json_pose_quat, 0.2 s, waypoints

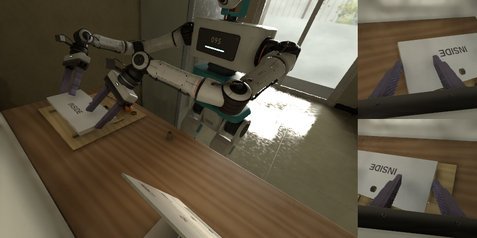R 660 -337 89, 53 42 -74, 27 -91 -32, 73. L 636 -104 87, 61 -27 -74, -5 -95 31, 73. Base. Camera 773 419 438, -61 -55 -57, -72 68 11
{"right": {"position": [0.660, -0.337, 0.089], "rotation": [0.197, -0.929, -0.084, -0.302], "gripper": 0.073}, "left": {"position": [0.636, -0.104, 0.087], "rotation": [0.157, 0.932, 0.030, 0.324], "gripper": 0.073}, "base": [0.000, 0.000, 0.000]}

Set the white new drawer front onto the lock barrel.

{"right": {"position": [0.612, -0.249, 0.092], "rotation": [0.215, -0.925, -0.086, -0.302], "gripper": 0.071}, "left": {"position": [0.585, -0.043, 0.093], "rotation": [0.177, 0.929, 0.025, 0.324], "gripper": 0.070}}
